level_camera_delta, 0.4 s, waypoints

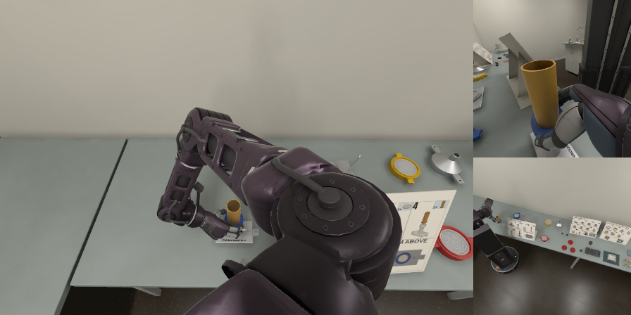R -10 671 265, 55 70 45, 63 0 -77, 53, tips 12 6 104, 20 71 105, 6 71 105, -8 33 52, -17 33 47. Base. Head -52 53. Camera 1642, 0 80 60, 100 0 0

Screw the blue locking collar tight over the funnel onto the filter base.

R499501502500578500486t501522497i499490499m500489498r500500498l500501497 B500500500 E502499
